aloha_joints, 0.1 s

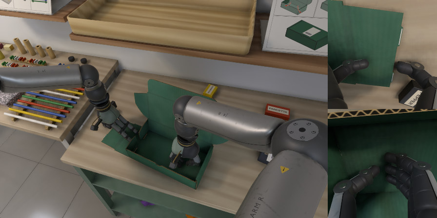R joints 101 24 -116 99 -66 6 81, 524 -113 19, 1 2 -100, 13 99 2, 8, tips 0 -14 142, 23 12 145, 0 12 145, -23 13 145. L joints 96 36 -115 86 -65 10 42, 578 219 3, -1 -10 -99, 15 98 -10, 44, tips 0 32 128, 23 -102 130, 0 -30 131, -23 -99 132. Torso joints 694. Base. Camera 142 -216 763, 61 27 -75, 35 -94 -6
[1.678, 0.626, -2.002, 1.501, -1.131, 0.182, 0.741, 0.35, 0.000, 0.032, 0.128, 0.023, -0.102, 0.130, 0.000, -0.030, 0.131, -0.023, -0.099, 0.132, 1.756, 0.422, -2.031, 1.721, -1.144, 0.101, 1.415, 0.06, 0.000, -0.014, 0.142, 0.023, 0.012, 0.145, 0.000, 0.012, 0.145, -0.023, 0.013, 0.145, 0.694, 0.000, 0.000, 0.000]

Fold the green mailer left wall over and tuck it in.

[1.666, 0.603, -1.992, 1.503, -1.130, 0.177, 0.765, 0.35, 0.000, 0.032, 0.130, 0.023, -0.103, 0.128, 0.000, -0.030, 0.131, -0.023, -0.102, 0.129, 1.737, 0.417, -2.041, 1.705, -1.132, 0.094, 1.408, 0.09, 0.000, -0.014, 0.143, 0.023, 0.013, 0.146, 0.000, 0.014, 0.146, -0.023, 0.014, 0.146, 0.693, 0.000, 0.000, 0.000]
